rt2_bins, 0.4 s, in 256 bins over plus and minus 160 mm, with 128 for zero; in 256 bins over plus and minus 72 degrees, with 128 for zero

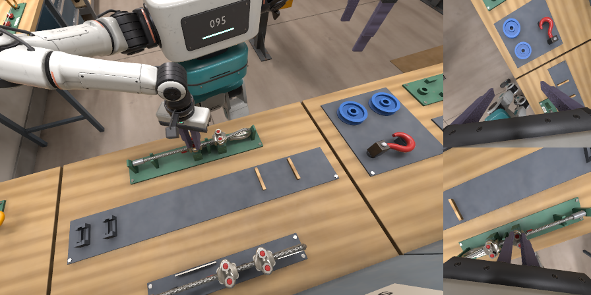R 344 -189 94, 0 0 -100, -61 -79 0, 18. L 326 327 300, 0 0 -100, 88 -47 0, 128. Base. Camera 683 -216 646, -46 16 -87, 42 91 -5

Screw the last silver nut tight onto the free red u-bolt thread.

0 128 128 128 128 128 127 188 128 128 128 128 128 128 0 128 128 128
